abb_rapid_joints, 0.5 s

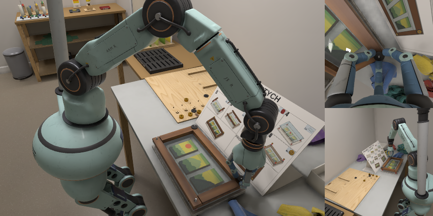R joints 50 43 87 9 45 9, 348 -436 869, 0 0 -100, 42 -91 0, 21, tips 0 -17 146, 17 9 146, -18 10 146. Torso joints 275. Base. Camera -69 -740 1478, 34 73 -59, 91 -42 -1
MoveAbsJ [49.7,43.3,87.2,8.8,44.7,9.4], vmax, fine, tool0;
g_MoveTo 21.5;
Set_thumb [0.0,-17.2,146.3];
Set_index [16.6,8.5,146.5];
Set_middle [-17.6,10.1,146.1];
Set_torso [275.2];
Set_base [0.0,0.0,0.0];

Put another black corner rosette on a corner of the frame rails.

g_MoveTo 38.2;
Set_thumb [0.0,-27.0,146.5];
Set_index [22.8,13.4,146.6];
Set_middle [-24.9,14.8,146.6];
Set_base [-0.1,0.0,0.0];
